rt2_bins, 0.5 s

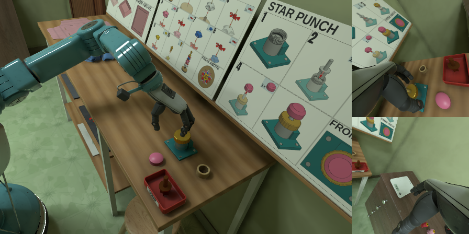R 567 -27 273, 0 0 -100, 100 0 0, 96, tips 15 -12 123, 21 106 124, 4 106 125. L 640 418 110, 0 1 -100, -91 -41 0, 58, tips 15 -10 124, 24 -83 125, 6 -83 125. Base. Camera 900 -24 581, -37 67 -64, 84 54 8

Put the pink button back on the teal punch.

0 128 128 128 128 128 128 0 128 128 128 128 128 128 128 128 128 119 101 93 128 128 134 100 128 128 128 128 128 128 128 128 128 128 128 128
